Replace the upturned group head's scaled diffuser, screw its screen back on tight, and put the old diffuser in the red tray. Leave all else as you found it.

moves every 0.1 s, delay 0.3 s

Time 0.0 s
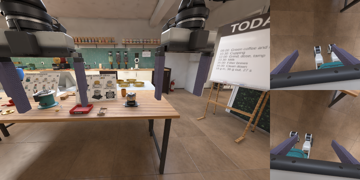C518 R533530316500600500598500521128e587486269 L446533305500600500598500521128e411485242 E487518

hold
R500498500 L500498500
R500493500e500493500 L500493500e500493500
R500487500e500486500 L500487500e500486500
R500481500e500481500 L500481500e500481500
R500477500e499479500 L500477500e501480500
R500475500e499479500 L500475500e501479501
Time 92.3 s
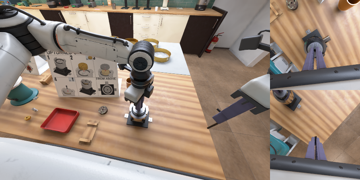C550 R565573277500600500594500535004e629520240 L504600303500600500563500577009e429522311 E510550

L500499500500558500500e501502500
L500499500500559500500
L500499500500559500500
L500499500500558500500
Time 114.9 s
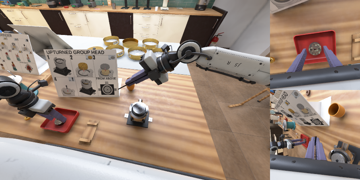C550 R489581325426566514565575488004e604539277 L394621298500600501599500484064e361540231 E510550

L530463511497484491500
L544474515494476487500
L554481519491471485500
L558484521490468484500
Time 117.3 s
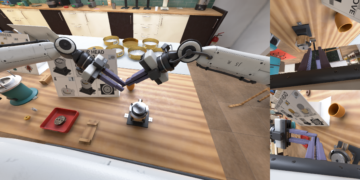C550 R489580325426566514565575488004e603539277 L485587324574566486518500598014e378535285 E510550

hold
R500500500500500500518
hold
hold
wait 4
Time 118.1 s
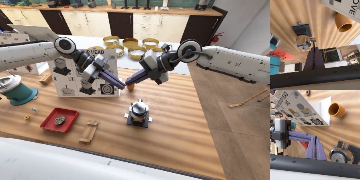C550 R489580325426566513565575488004e603539277 L485587324574566486518500598004e378535285 E510550

hold
R510491498
R522482495
R536478488499500497500
R547480480499499492500e527480474 L499501499501501500500
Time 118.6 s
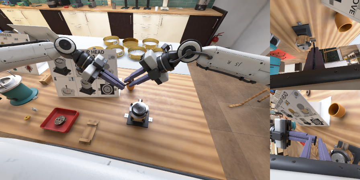C550 R490580325426566513565575488022e604539277 L485587324574566486518500598004e378535284 E510550

R554489470498499486500 L491503493506505503500
R556499463496500482500 L482505486512511507500
R556503461495500481500 L472506479518519511500
R554504463496499481500 L465508473521526514500
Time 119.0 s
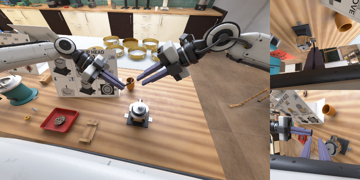C550 R507572318432572513571570488022e613534268 L484587323573567486520499598004e378535284 E510550

R541503471497499485500e510486480 L461509471520530515500
R527502481497500490500 L460509471518532515500
R513501491498500494500 L459509471516533515500
L459509471514534516500
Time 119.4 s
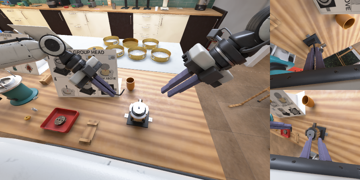C550 R531572303453588509587548485022e622527255 L471590313556582487551478583004e374534278 E510550

L459508471511535516500
L460508471508536516500
L461509474505535515500
L465514478503532513500
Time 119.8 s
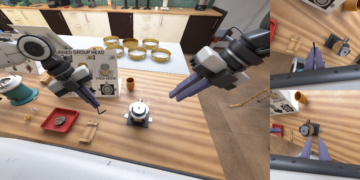C550 R536573299460591508590541484022e624524252 L453594301529595487588479542004e370533271 E510550

L475529483501522510500
L486542487500512506500
L495539493500505502500e500506500
L499528498e500503502
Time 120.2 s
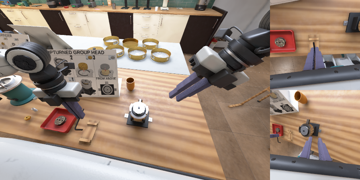C550 R536573299460591507590541484022e624524252 L437600290503599487600496493004e368534267 E510550

R501501500 L500514500e501502502
R501501500 L500504500500500500500
hold
hold
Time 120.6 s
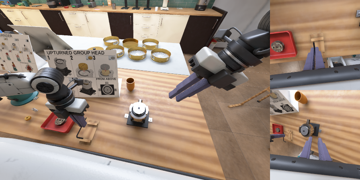C550 R536573299460591507590541484022e624524252 L435616288498599487599500486004e368537268 E510550

L500508500
L500517500
L500522500
L500522500
L500518500
